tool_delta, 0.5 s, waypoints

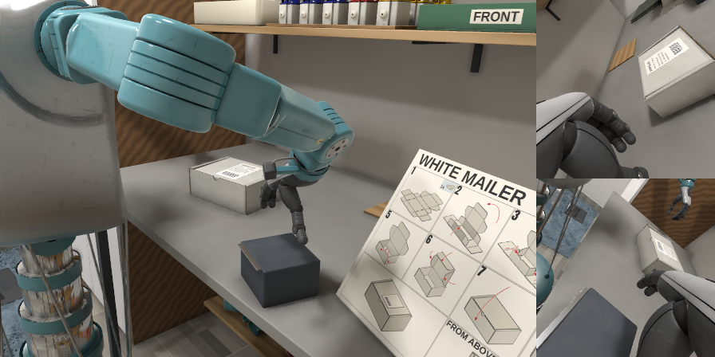R 32 346 718, 0 100 -2, -36 2 93, 96, tips 15 -36 106, 21 130 107, 4 130 108. L -232 322 1384, 8 100 -1, -94 8 32, 30, tips 15 -24 124, 22 -69 126, 5 -70 126. Base. Camera 1269, 1 33 94, 100 -2 0

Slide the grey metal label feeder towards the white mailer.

R503503541498500497500t500504505i500494505m500493505 L500500499500500500501t500500500i500499500m499499500 B500500500
